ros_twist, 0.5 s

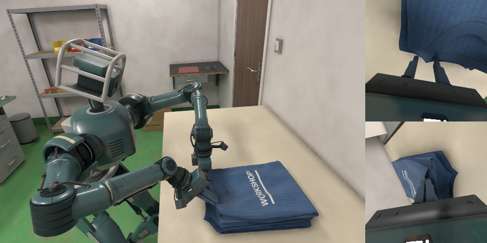R 528 -116 897, 66 28 -69, -64 -27 -72, 2. L 458 21 860, 1 2 -100, 39 -92 -1, 39. Base. Camera 654 -660 1467, -33 83 -44, 94 35 -6

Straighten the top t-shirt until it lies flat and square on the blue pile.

right_twist: {linear: {x: 0.000, y: 0.000, z: 0.000}, angular: {x: 0.00, y: 0.00, z: 0.00}}
right_gripper: {position: 0.000}
left_twist: {linear: {x: 0.000, y: 0.000, z: -0.014}, angular: {x: 0.00, y: 0.00, z: 0.00}}
left_gripper: {position: 0.038}
cmd_vel: {linear: {x: 0.000, y: 0.000}, angular: {z: 0.000}}
